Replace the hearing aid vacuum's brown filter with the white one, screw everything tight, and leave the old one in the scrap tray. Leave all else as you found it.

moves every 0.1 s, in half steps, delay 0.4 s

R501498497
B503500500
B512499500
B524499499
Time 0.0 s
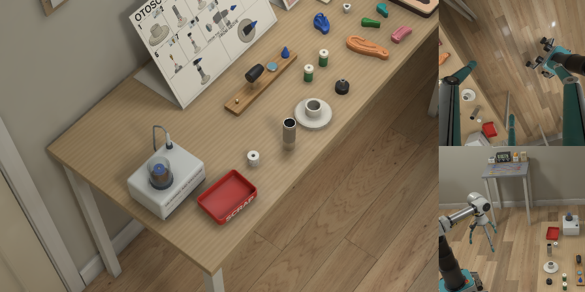C555 R623816501500600500493500400174t500404700i583548700m417548700e709741519

B537498499
B547498499
B556498499
B563498499
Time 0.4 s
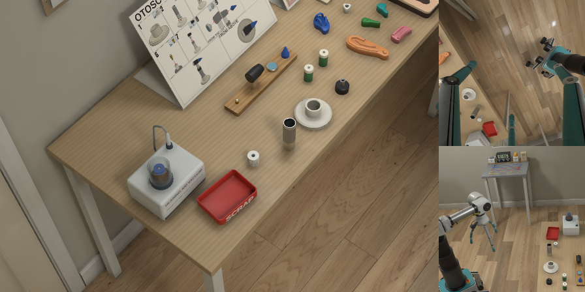C555 R620815501500600500493500400174t500404700i583548700m417548700e708741519

B568497499
B570497498
B569497498
B565497499
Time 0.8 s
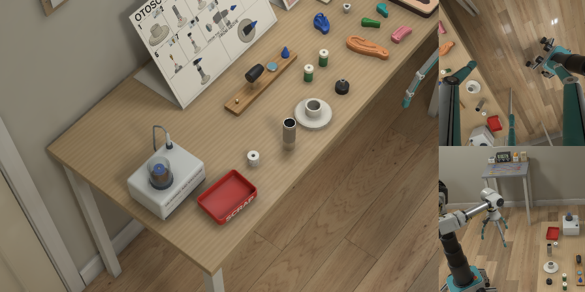C555 R601816504500600500492500400174t500404700i583548700m417548700e691741521

B560497499
B552497499
B543498499
B532499500
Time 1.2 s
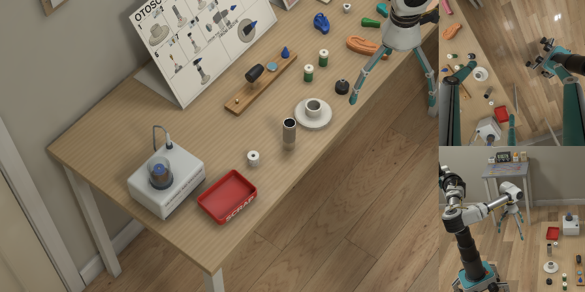C555 R573816508500600500492500400174t500404700i583548700m417548700e663741524

B520499500
hold
hold
hold
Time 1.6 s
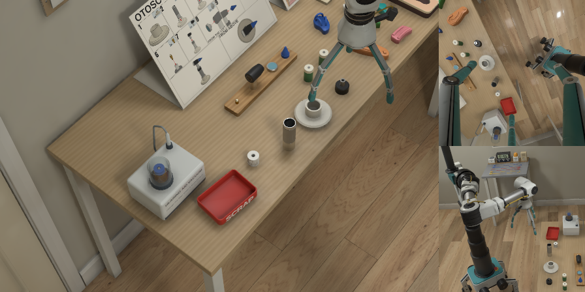C555 R553816511500600500492500400174t500404700i583548700m417548700e642741527

hold
hold
R478502493500510500500t500504500i497498500m503498500
R454508485500518500500t500509500i492495500m508495500
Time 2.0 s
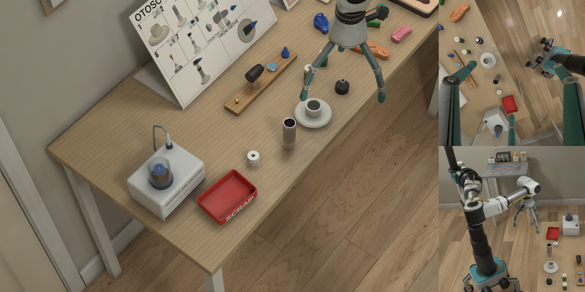C555 R550816511500600500492500400174t500404700i583548700m417548700e637741527

R415516477500528500500t500512500i490494500m510494500
R384522469500532500500t500511500i490495500m510495500
R364524464500536500500t500511500i490495500m510495500
R356526463500538500500t500511500i490495500m509495500
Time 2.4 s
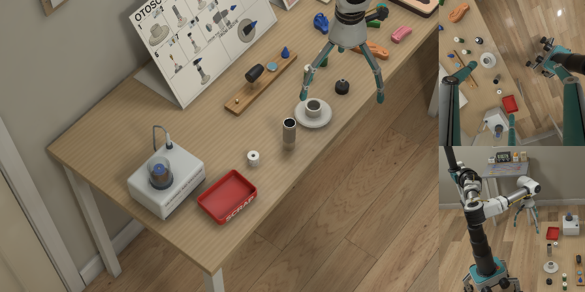C555 R549816511500600500490500401173t500407700i581547700m419547700e636741528

R355526461501540502500t500511500i491494500m509494500
R355528461503540501500t500511500i491494500m509494500
R356528458501542502500t500511500i491494500m510494500
R356526458501542502500t500511500i490495500m510495500e353540479
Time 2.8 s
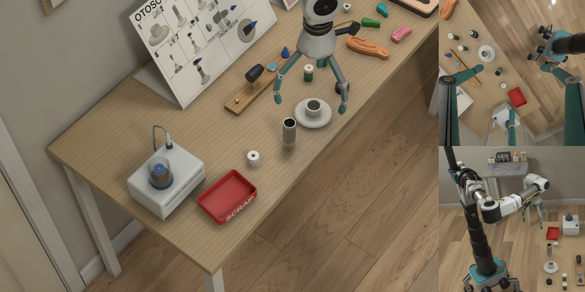C555 R531820506500600499472500404142t500423700i567539700m433539700e618745533

R357526460501544502500t500511500i490495500m510495500
R356526463501542502500t500511500i490494500m510494500
R356526463501542502500t500511500i490494500m510494500
R358528462501542502500t500511500i490494500m510494500
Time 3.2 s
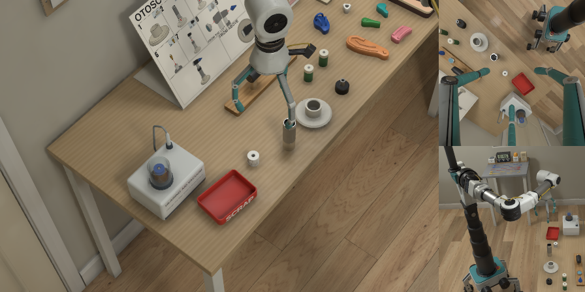C555 R507824501501600500451500413113t500438700i555531700m445531700e591754535

R357526460502540503500t500510499i488493499m512493499
R358526462502538503500t500501500i499499500m501499500
R358530462502536503500t500505499i494497499m506497499
R363536463501534502500t500499500i502501500m498501500
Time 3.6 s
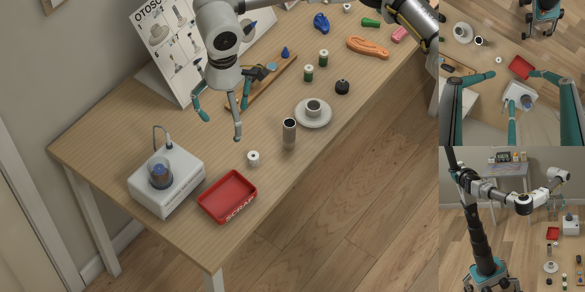C555 R483829495501600499432500427083t500452700i542524700m458524700e568760529

R378546467501528502500
R399556473502522503500
R430562481502514503500
R456562488
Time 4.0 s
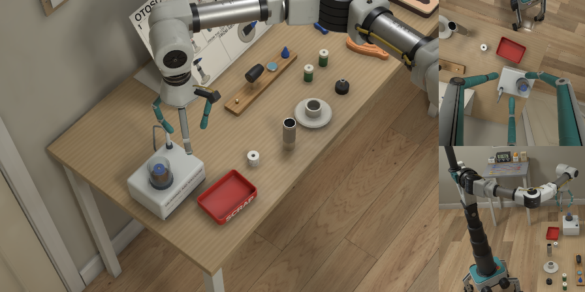C555 R460834489501600499418501443066t500460699i534520699m466520699e547764517

R478552493
R492538495
R499520498
R502508499
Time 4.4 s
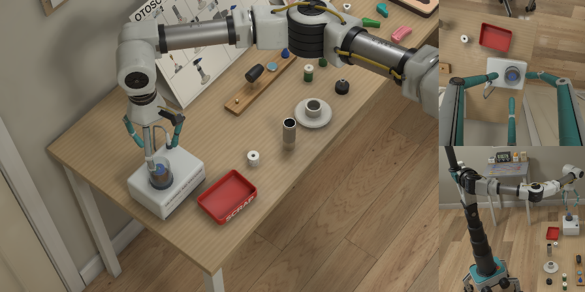C555 R443843485501600500411501454071t500458699i537521699m464521699e531767504

hold
hold
hold
hold
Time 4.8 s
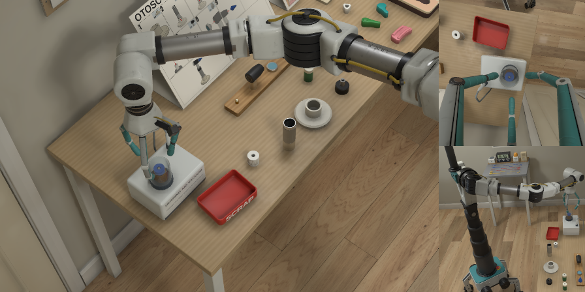C555 R441850485501600500411501454071t500458699i537521699m464521699e529770500

hold
R504496495
R504494495
hold
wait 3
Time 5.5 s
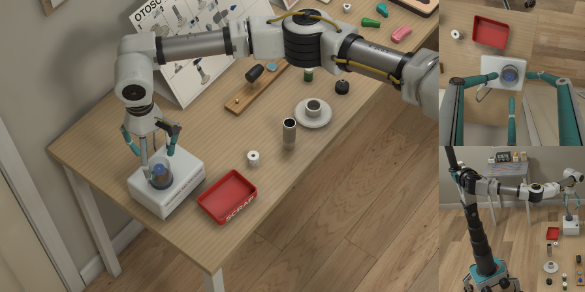C555 R441850485500600500411500454071t500458699i537521699m464521699e529770500

R510514501500506500500
R516532502500512500500
R518550502500516500500
R513556501500516500500t500503500i498499500m502499500
R506548498500512500500t500505500i496498500m504498500
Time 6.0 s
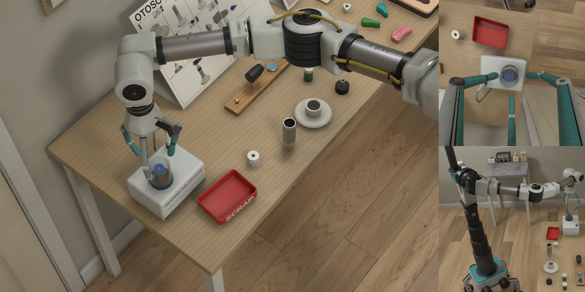C555 R441850485500600500411500454071t500458699i537521699m464521699e529770501

R503536498
R501518497t500505500i496498500m504498500
Rt500505500i496498500m504498500
R502500496t500505500i496498500m504498500
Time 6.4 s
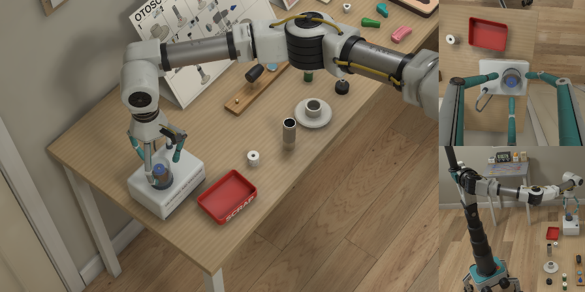C555 R444858485501600500408500462069t500459699i536520699m464520699e531773501

Rt500505500i496498500m504498500
Rt500505500i496498500m504498500
Rt500499500i496498500m504497500
Ri496497500m499500500
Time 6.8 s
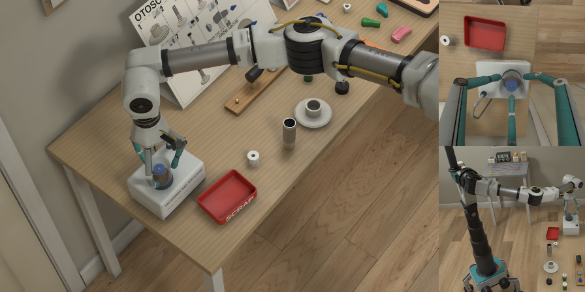C555 R443861486501600500407500463057t500466699i531518699m469518699e531775500

Ri500499500m499500500
R503496498500490500500t500515496i484491495m517490495
R503496498500474500500t500529492i469482488m534481488
R503496498500448500500t500536488i458476481m544475481
R503496498501422502500i460475481
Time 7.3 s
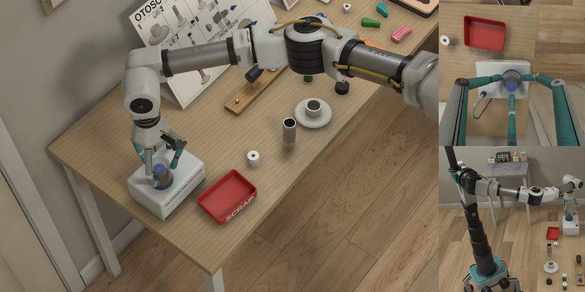C555 R443861485501600500407500463051t500467699i526515699m471517700e531775500

R502496499501396502500i463473482m546477481
R501496502501376502500i465472483m546479482
R501494502500362500500
R502494499500354500500i463473482m546478481
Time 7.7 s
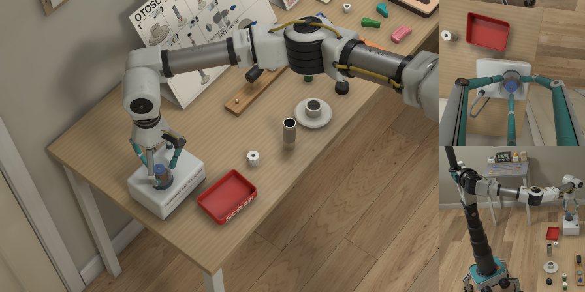C555 R444862485501600500412500453046t500470698i522516699m471514699e531775500

R502496499500354500500i461475481m543476481
R503496498500354500500
R503496498500354500500
R503496498500352500500i459476481m541475482
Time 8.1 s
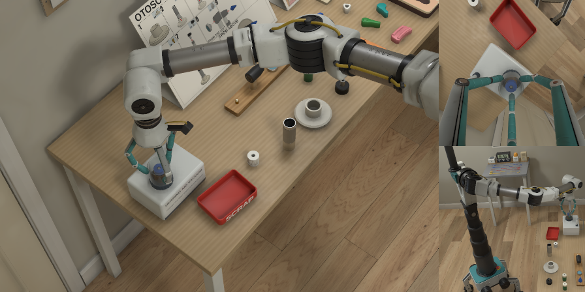C555 R444862485500600500455500411046t500470698i524514699m474516699e531775501

R503496498500352500500
R503496498501352502500
R503496498501354502500
R502496496500354500500
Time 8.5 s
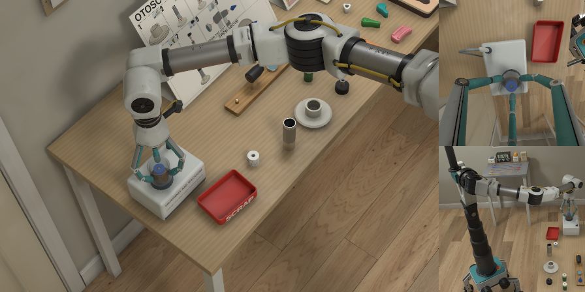C555 R444861486500600500534500406046t500470698i525513699m474517699e531774501

R501496497500354500500
R502496496500354500500
R502496496500354500500i459476481m541474481
R502496496500354500500
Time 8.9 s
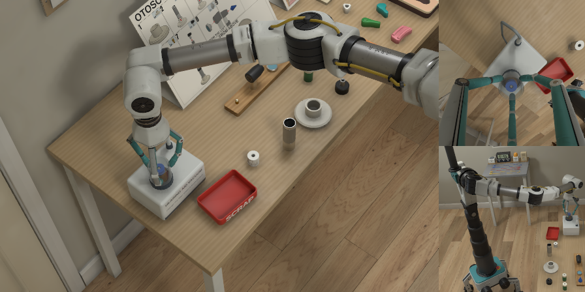C555 R444861486500600500592500460046t500470698i524513699m474516699e531773501

R502496496500354500500
R502496496500352500500
R502496496500352500500
R502496496500352500500
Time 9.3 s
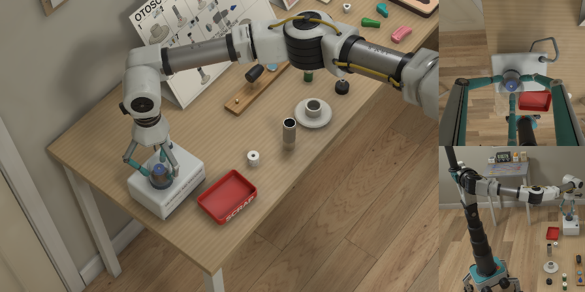C555 R443861486500600500592500539046t500470698i524514699m474516699e531773501

R502494496500354500500
R502494496500354500500
R505496497500354500500
R505496497500354500500
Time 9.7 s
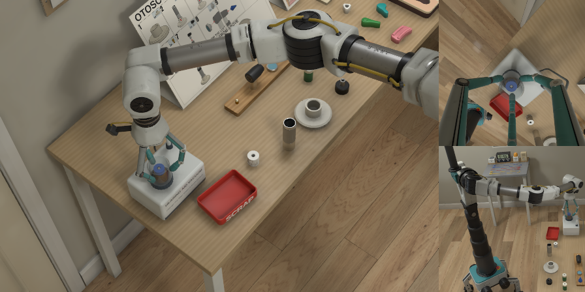C555 R443861486500600500535500594046t500470698i524514699m474516699e530772501

R505496497500354500500
R503496498500354500500
R503496498500378500500t500517496i478487493m522486493
R503496498500420500500t500499500i500500501m500500501
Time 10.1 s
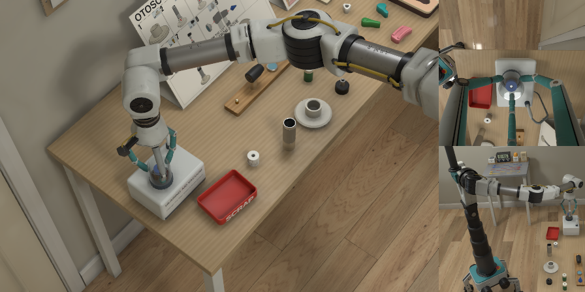C555 R443861486500600500456500590046t500470698i524514699m474516699e530772501

Ri501500500m499501500
Rt500499500i501500500m499501500
R502496499502522499500t500499500i501500499m499501499
R502496499502566499500t500498500i502501500m499501500
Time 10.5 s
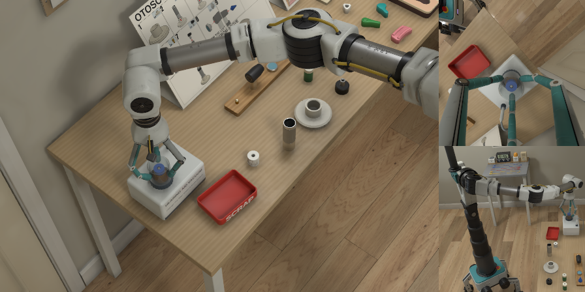C555 R443861485500600500405500532046t500470698i524514699m473516699e530771501

R502496499500608500500t500494500i507504500m496502500
R502496496500632500500t500494501i507504500
R503498498500640500500t500497501i504502500
R503498498500642500500
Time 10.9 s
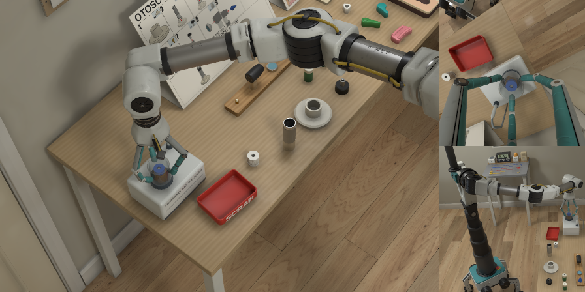C555 R443861485500600500402500518052t500468698i527516699m471517699e530771501

R503498498500644500500
R503496498500644500500
R503496498500644500500
R502496496500644500500
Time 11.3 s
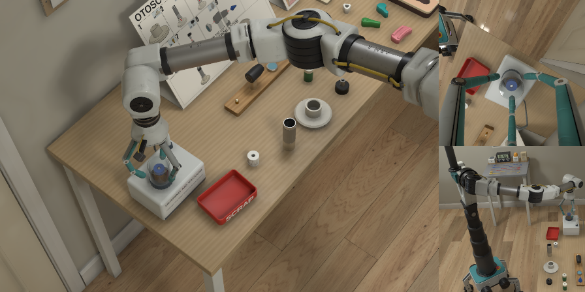C555 R443861486500600500432500573063t500461699i533519699m468519699e530772501

R502496496501644502500
R502496496501644502500
R503496498501644502500
R503496498500644500500e496498498
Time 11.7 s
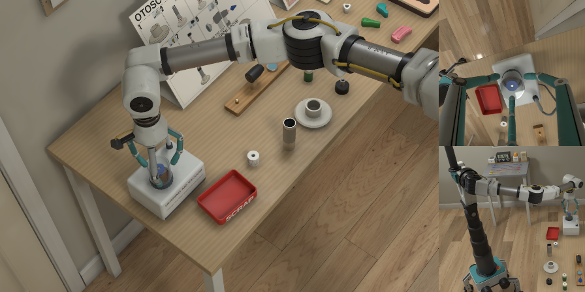C555 R443861486500600500504500600063t500462699i533519699m467519699e530772501

R503498498500644500500
R502496496500644500500
R503496498500644500500t500505500i496498500m504497500
R503496498500644500500
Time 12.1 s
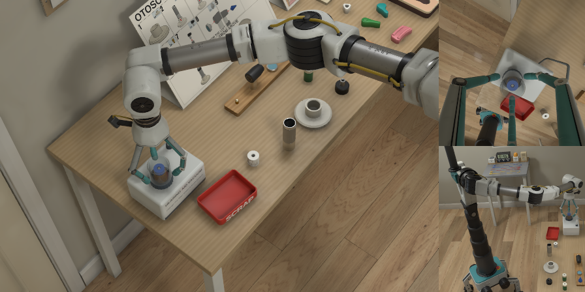C555 R443861485500600500575500566063t500462699i533519699m467519699e531773501

R503498498500620500500t500505500i496498500m504497500
R503498498500578500500t500505500i496498500m504498500
Rt500501500i496498500m504498500
Ri496498500m504498500
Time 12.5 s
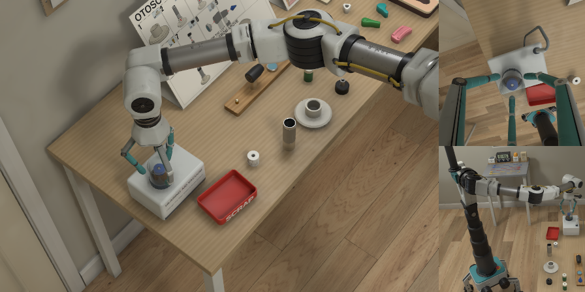C555 R443861485500600500600500493061t500463699i532519699m468519699e531772501

Rt500502500i499499500m501499500
Rt500516496i484491495m517490495
Rt500529491i468482488m532481487
Rt500537487i458476481m543475480
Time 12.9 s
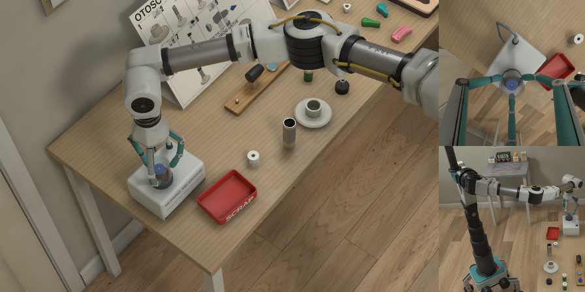C555 R443861485500600500582500443051t500467700i528516699m473516700e531773501

R502496496500494500500t500535488m542475481
R502494496500456500500i459476482
R502494496500412500500m541474481
R502494496500376500500
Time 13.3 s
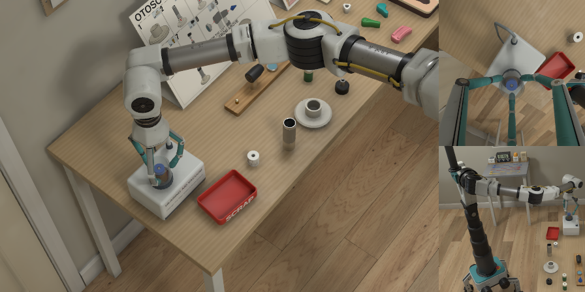C555 R443861486500600500582500442047t500470699i526515699m475515699e531773502

R502494496500360500500
R502494496501356502500
R502494496501356502500
R503494498501356502500
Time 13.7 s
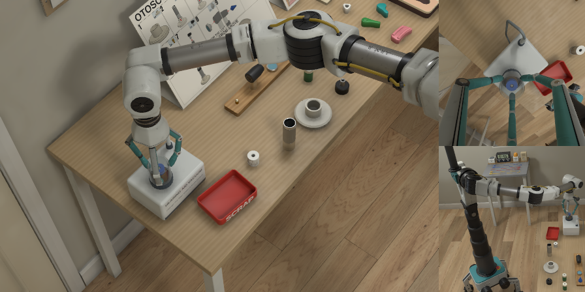C555 R443861486500600500594500466046t500470698i526515699m475515699e531773501

R503494498500356500500
R503494498500356500500
R502494496500356500500
R502494496500354500500t500533489m541473480
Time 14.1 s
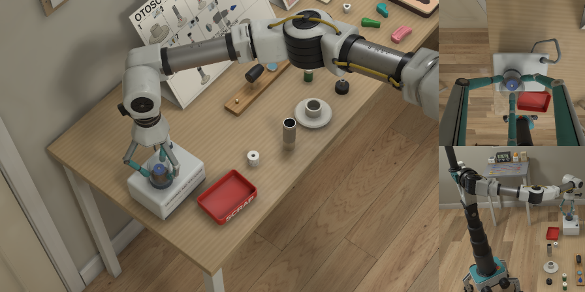C555 R443861486500600500590500543046t500471698i526515699m475516699e531772501

R501494497500354500500
R501494497500354500500
R501494497498356501500
R502494496498356501500
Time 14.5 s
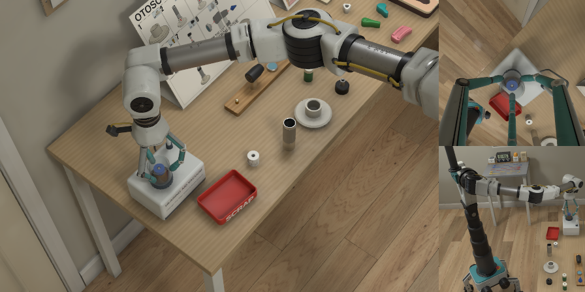C555 R443861486500600500532500595046t500471698i526516699m475516699e530772501

R502494496498356501500
R502494496500354500500
R502494496500362500500t500525492i469481488m532480487
R502494496500398500500t500509498i489493497m511493497
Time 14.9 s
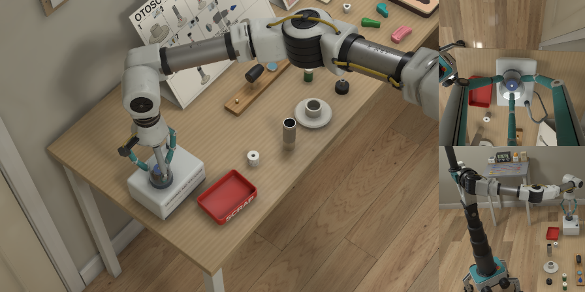C555 R443861486500600500454500589046t500470698i525516699m474515699e530771501

R502494496500442500500t500499500i501500500m500501500
Rt500499500i501500500m500501500
R502496496500502500500t500499500i502501500m500501500
R502496496500544500500t500499500i502501500m499501500
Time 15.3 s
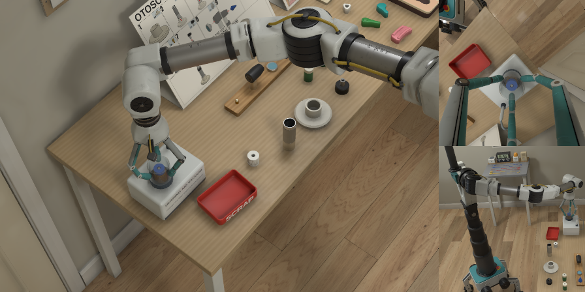C555 R443861486500600500405500530047t500470698i525516699m474515699e530771501

R501498497500588500500t500495500i505502500m496503500
R502498499500622500500t500493500i505502500m495503500
R503498498500638500500t500496501i505501501
R504498499500642500500m499501500
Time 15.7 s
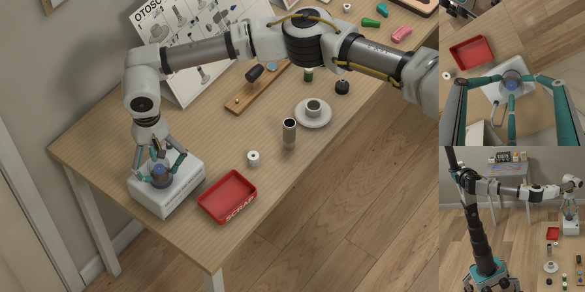C555 R443860485500600500401500516052t500467699i527517699m471516699e530771501

R503498498500644500500
R503498498500644500500
R503498498500644500500
R503498498500644500500
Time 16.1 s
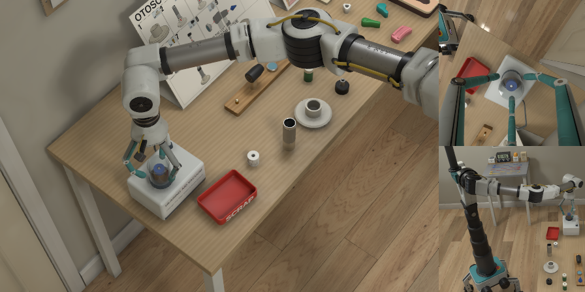C555 R443860485500600500430500572064t500461699i533519699m466519699e530771501

R503498498500644500500
R503498498500642500500
R503496498500642500500
R502496499500642500500
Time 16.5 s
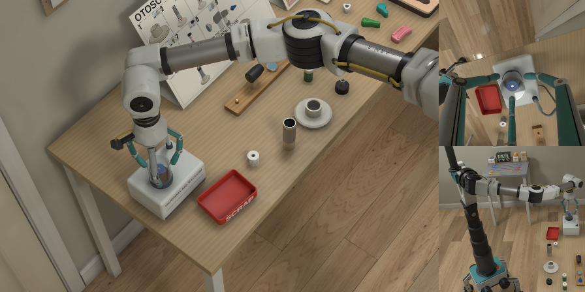C555 R443861485500600500503500600064t500462700i533519700m467520699e530772501

R502496499500644500500
R502498499502644499500
R502498496502644499500t500503500i497498500m502498500
R502498496502644499500t500505500i495497500m504497500
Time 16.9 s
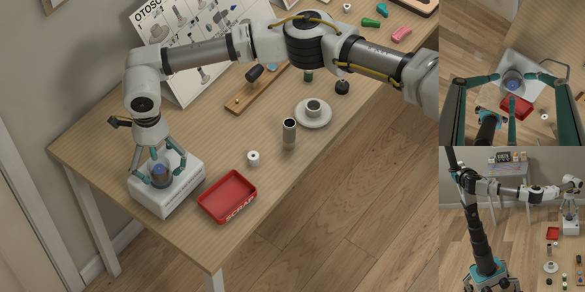C555 R443861485500600499573501568064t500462700i533519700m467520699e531772501

R502498496500636500500t500505500
R503496498500600500500t500505500i495497500m504498500
Rt500505500i499500500m504498500
Rt500501500m504498500
